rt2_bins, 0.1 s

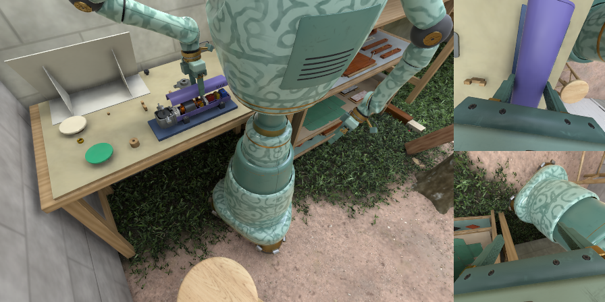R -23 -343 644, 11 44 -89, -53 78 32, 110. L 225 207 876, -12 -2 -99, -97 -21 12, 57. Base. Camera -528 354 1408, 60 -21 -77, -34 -94 -1

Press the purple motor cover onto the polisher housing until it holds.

0 128 128 128 128 128 128 0 124 126 125 128 130 127 147 128 128 128
